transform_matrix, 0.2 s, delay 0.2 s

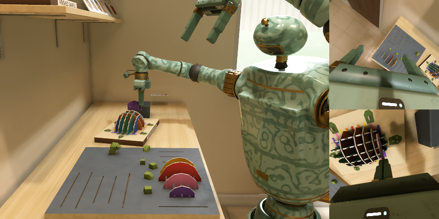R 386 -630 129, 0 0 -100, -59 -81 0, 2. L 521 107 473, 53 0 -85, 0 -100 0, 110. Base. Camera 916 751 490, -42 -87 -26, -90 43 2
right matrix: 0.809 -0.588 0.003 0.386 -0.588 -0.809 -0.004 -0.630 0.005 0.002 -1.000 0.129; gripper: 0.002
left matrix: 0.848 0.002 0.530 0.521 0.000 -1.000 0.004 0.107 0.530 -0.003 -0.848 0.473; gripper: 0.110
base: 0.000 0.000 0.000

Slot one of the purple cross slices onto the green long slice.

right matrix: 0.803 -0.595 -0.004 0.385 -0.595 -0.803 0.002 -0.630 -0.004 0.001 -1.000 0.112; gripper: 0.000
left matrix: 0.848 0.002 0.529 0.522 0.000 -1.000 0.004 0.107 0.529 -0.003 -0.848 0.473
